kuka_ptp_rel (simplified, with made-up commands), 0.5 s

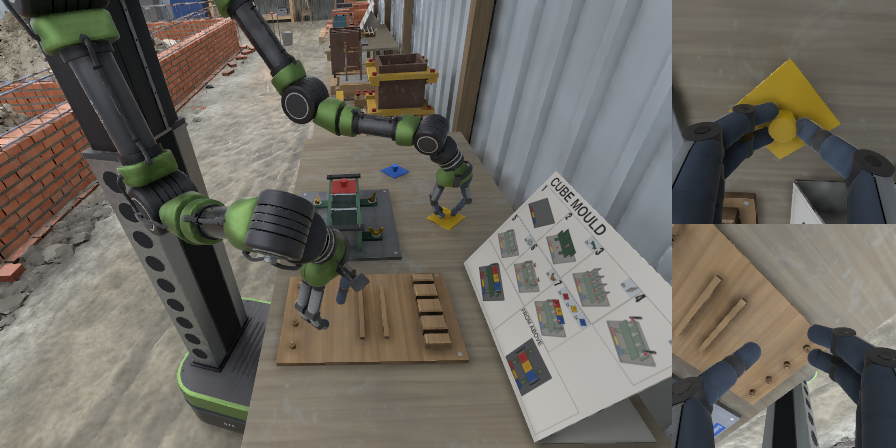R joints 24 7 105 42 -105 105, 493 -323 1013, 0 0 -100, -42 -91 0, 39, tips 0 -29 145, 12 28 147, -12 28 146. L joints -9 28 60 -16 -51 -154, 689 145 921, -2 0 -100, 98 19 -2, 14, tips 0 17 144, 12 -13 146, -12 -14 146. Torso joints 772. Base. Camera 638 -702 1500, -25 76 -60, 96 27 -6

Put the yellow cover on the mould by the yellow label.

R: PTP_REL {A1 0.06, A2 -0.12, A3 0.21, A4 0.04, A5 -0.07, A6 0.00}
R: GRIP(39.2)
L: PTP_REL {A1 -2.47, A2 -9.78, A3 17.48, A4 -5.70, A5 -11.00, A6 10.96}
L: GRIP(0.4)
L: SET_thumb({thumb_x 0.0, thumb_y -1.2, thumb_z -1.1})
L: SET_index({index_x 0.0, index_y 1.1, index_z -1.0})
L: SET_middle({middle_x 0.0, middle_y 1.1, middle_z -0.1})
